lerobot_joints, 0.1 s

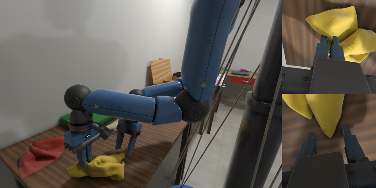R joints -55 14 69 13 -66 -38, 326 219 32, 0 36 -93, 100 0 0, 50. L joints 32 -5 104 0 -98 -33, 351 389 82, 0 0 -100, 0 -100 0, 9. Torso joints 777. Base. Camera -2 626 456, 50 -80 -32, -84 -54 4
{"right_j1.pos": -55.4, "right_j2.pos": 13.6, "right_j3.pos": 69.2, "right_j4.pos": 12.8, "right_j5.pos": -65.9, "right_j6.pos": -37.9, "right_grip.pos": 54, "left_j1.pos": 32.4, "left_j2.pos": -5.4, "left_j3.pos": 103.6, "left_j4.pos": -0.3, "left_j5.pos": -98.4, "left_j6.pos": -32.5, "left_grip.pos": 9, "t1.pos": 776.8, "forward.pos": 0.0, "left.pos": 0.0, "turn_left.pos": 0.0}

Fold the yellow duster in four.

{"right_j1.pos": -55.8, "right_j2.pos": 15.0, "right_j3.pos": 65.5, "right_j4.pos": 12.9, "right_j5.pos": -63.5, "right_j6.pos": -38.0, "right_grip.pos": 54, "left_j1.pos": 32.4, "left_j2.pos": -5.4, "left_j3.pos": 103.6, "left_j4.pos": -0.3, "left_j5.pos": -98.4, "left_j6.pos": -32.5, "left_grip.pos": 5, "t1.pos": 776.9, "forward.pos": 0.0, "left.pos": 0.1, "turn_left.pos": 0.0}
